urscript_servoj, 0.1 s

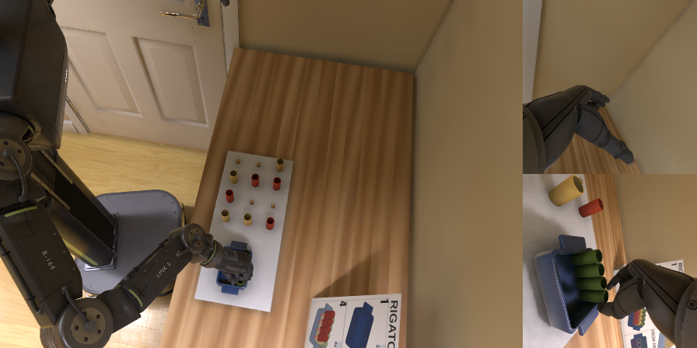R joints 40 62 -84 107 -1 -63 60, 466 -349 70, 10 -51 -86, 99 16 2, 14, tips 13 21 105, 13 59 106, 6 37 57, -8 35 50, -18 34 46. L joints 138 50 -120 139 -133 75 6, 506 136 530, 74 -57 -34, -54 -82 19, 81, tips 13 10 103, 18 -89 104, 3 -89 105, -11 -90 102, -24 -88 86. Torso joints 926. Camera 476 -567 1165, 6 42 -91, 100 -9 2
servoj([0.7045, 1.0842, -1.4632, 1.8623, -0.0092, -1.0916, 1.0535]) # right
rq_move(211) # right
set_thumb([0.013, 0.021, 0.105]) # right
set_index([0.013, 0.059, 0.106]) # right
set_middle([0.006, 0.037, 0.057]) # right
set_ring([-0.008, 0.035, 0.050]) # right
set_little([-0.018, 0.034, 0.046]) # right
servoj([2.4155, 0.8776, -2.0908, 2.4176, -2.3171, 1.3014, 0.0998]) # left
rq_move(0) # left
set_thumb([0.013, 0.010, 0.103]) # left
set_index([0.018, -0.089, 0.104]) # left
set_middle([0.003, -0.089, 0.105]) # left
set_ring([-0.011, -0.090, 0.102]) # left
set_little([-0.024, -0.088, 0.086]) # left
set_torso([0.926])

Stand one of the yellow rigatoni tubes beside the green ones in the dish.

servoj([0.7332, 1.1083, -1.4583, 1.9343, 0.0176, -1.0967, 0.9906]) # right
rq_move(164) # right
set_thumb([0.013, 0.010, 0.105]) # right
set_index([0.013, 0.069, 0.106]) # right
set_middle([0.006, 0.037, 0.061]) # right
set_ring([-0.008, 0.035, 0.053]) # right
set_little([-0.018, 0.033, 0.049]) # right
